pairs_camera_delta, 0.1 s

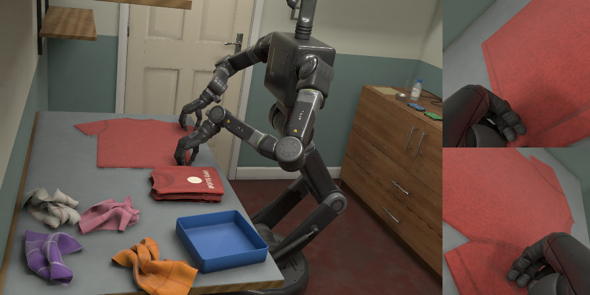R -140 -87 2077, -13 91 40, -97 -3 -25, 27, tips 14 21 124, 21 63 126, 4 63 126, -12 63 122, -28 67 109. L -132 55 1757, -14 91 40, 96 3 26, 13, tips 15 -33 125, 21 -61 126, 4 -61 125, -12 -61 122, -28 -63 109. Base. Camera 784, 13 -91 -40

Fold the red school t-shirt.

R: position x=-4 y=+2 z=+1 rotation rx=+0.2 ry=+0.0 rz=+0.1 grip=-7 thumb thumb_x=+0 thumb_y=+2 thumb_z=+0 index index_x=+0 index_y=-5 index_z=+0 middle middle_x=+0 middle_y=-6 middle_z=+0 ring ring_x=+0 ring_y=-5 ring_z=+0 little little_x=+0 little_y=-5 little_z=+0 | L: position x=-2 y=+4 z=+1 rotation rx=+0.0 ry=+0.2 rz=-0.4 grip=-8 thumb thumb_x=+0 thumb_y=-5 thumb_z=+0 index index_x=+0 index_y=+5 index_z=+0 middle middle_x=+0 middle_y=+5 middle_z=+0 ring ring_x=+0 ring_y=+5 ring_z=+0 little little_x=+0 little_y=+5 little_z=+0 | base forward=+0 left=+0 turn_left=+0.0
